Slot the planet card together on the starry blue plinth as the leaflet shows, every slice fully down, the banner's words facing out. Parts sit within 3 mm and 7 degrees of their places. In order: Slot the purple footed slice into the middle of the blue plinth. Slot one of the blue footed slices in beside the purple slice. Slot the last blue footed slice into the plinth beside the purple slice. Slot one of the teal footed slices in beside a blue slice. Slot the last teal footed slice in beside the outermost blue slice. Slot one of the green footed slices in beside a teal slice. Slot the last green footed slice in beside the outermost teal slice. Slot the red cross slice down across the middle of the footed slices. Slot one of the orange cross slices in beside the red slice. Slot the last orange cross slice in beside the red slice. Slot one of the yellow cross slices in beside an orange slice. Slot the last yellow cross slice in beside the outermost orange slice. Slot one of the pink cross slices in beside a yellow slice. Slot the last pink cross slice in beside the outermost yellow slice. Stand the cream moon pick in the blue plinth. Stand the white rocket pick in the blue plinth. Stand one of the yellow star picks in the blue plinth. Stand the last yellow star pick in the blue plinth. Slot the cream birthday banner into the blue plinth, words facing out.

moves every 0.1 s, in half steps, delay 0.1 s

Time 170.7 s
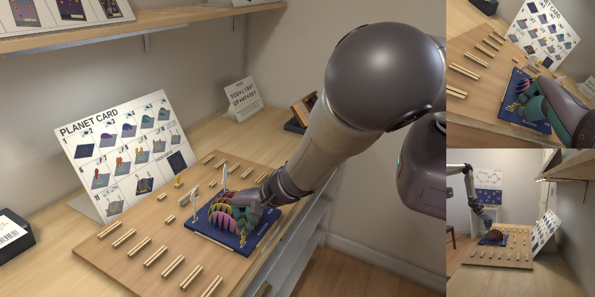C528 R512637401498600504425496566000t515538624i517550625m507544564r490543557l478541552e536521326

hold
hold
R504500500
R504504500
R504506500
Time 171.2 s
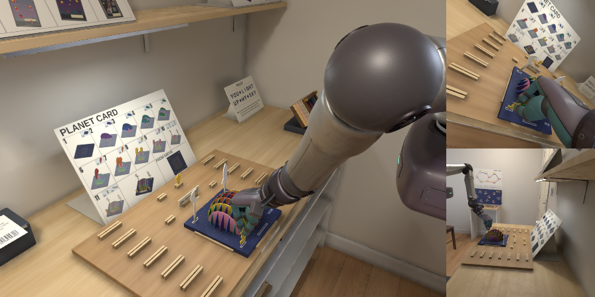C528 R513637402498600504425496566000t515539624i517551625m507544564r490543557l478541552e536521326

R502508500
R502508500
R502510500
R504510500
R504510500
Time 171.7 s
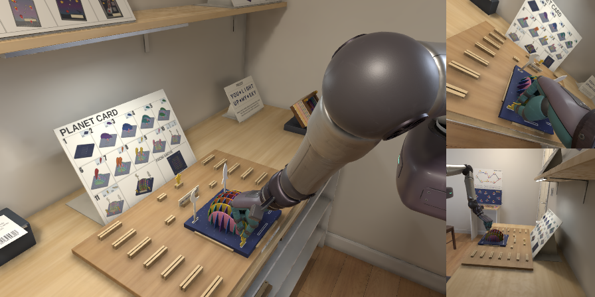C528 R513639401498600504425496566000t515539624i517551625m507544564r490543557l478541552e536523326

R502508500
hold
hold
hold
Rt502507498i501497499
R504500502t500502500i500499500
